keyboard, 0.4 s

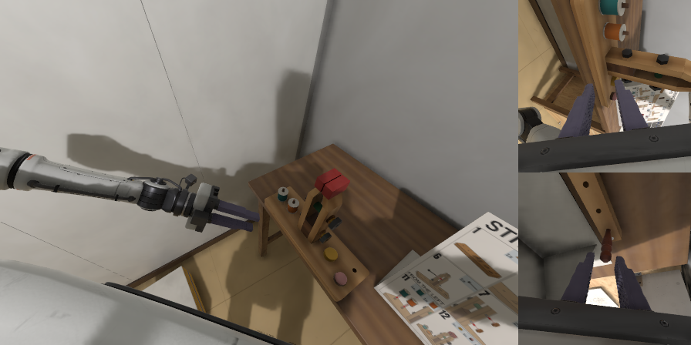R 656 444 -22, 0 87 -50, 100 1 2, 33. L -21 459 238, 90 44 -4, 44 -86 25, 33. Base. Head 15 47. Camera 561, 0 73 68, 100 0 0

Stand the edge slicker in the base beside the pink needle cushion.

R> f23
